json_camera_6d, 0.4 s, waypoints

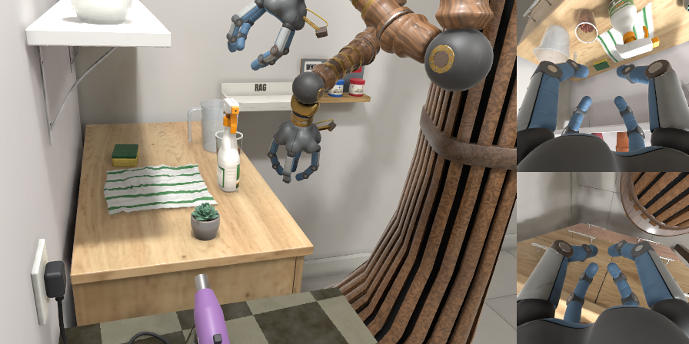R 95 1 1360, -12 77 63, -32 57 -76, 33, tips 0 -27 179, 26 0 179, 0 26 179, -26 0 179. L -22 -286 1116, -59 72 36, 41 65 -64, 73, tips 0 46 179, 47 0 179, 0 -46 178, -47 0 179. Base. Camera 1319, 6 -92 -39
{"right": {"position": [0.095, 0.001, 1.360], "rotation": [0.939, 0.292, -0.182, -0.323, 0.570, -0.755], "gripper": 0.033, "thumb": [0.000, -0.027, 0.179], "index": [0.026, 0.000, 0.179], "middle": [0.000, 0.026, 0.179], "ring": [-0.026, 0.000, 0.179]}, "left": {"position": [-0.022, -0.286, 1.116], "rotation": [0.699, 0.230, 0.677, 0.405, 0.653, -0.640], "gripper": 0.073, "thumb": [0.000, 0.046, 0.179], "index": [0.047, 0.000, 0.179], "middle": [0.000, -0.046, 0.178], "ring": [-0.047, 0.000, 0.179]}, "base": [0.000, 0.000, 0.000]}

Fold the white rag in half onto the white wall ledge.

{"right": {"position": [0.091, 0.063, 1.387], "rotation": [0.939, 0.292, -0.182, -0.323, 0.568, -0.757], "gripper": 0.033, "thumb": [0.000, -0.027, 0.178], "index": [0.026, 0.000, 0.179], "middle": [0.000, 0.027, 0.179], "ring": [-0.027, 0.000, 0.179]}, "left": {"position": [-0.026, -0.225, 1.144], "rotation": [0.698, 0.231, 0.677, 0.406, 0.652, -0.641], "gripper": 0.073, "thumb": [0.000, 0.046, 0.179], "index": [0.046, 0.000, 0.179], "middle": [0.000, -0.047, 0.178], "ring": [-0.047, 0.000, 0.178]}, "base": [0.000, 0.000, 0.000]}
